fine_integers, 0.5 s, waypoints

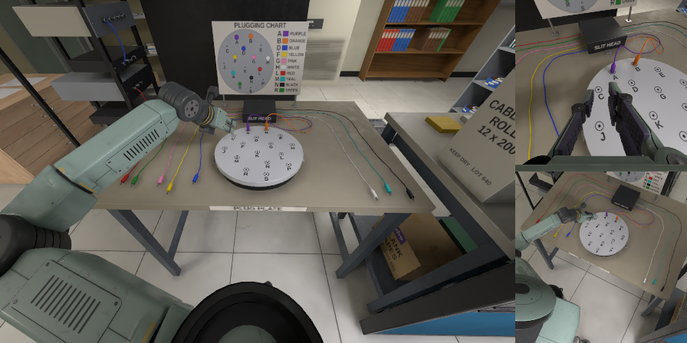R 825 26 944, 65 -35 -68, -46 -89 2, 24. Base. Camera 236 -10 1302, 70 -9 -71, -12 -99 0
82508,2636,94405,26243,-6323,11447,2398,0,0,0

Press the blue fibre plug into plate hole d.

75520,9732,93331,30360,-4229,4152,2399,1,-2,0
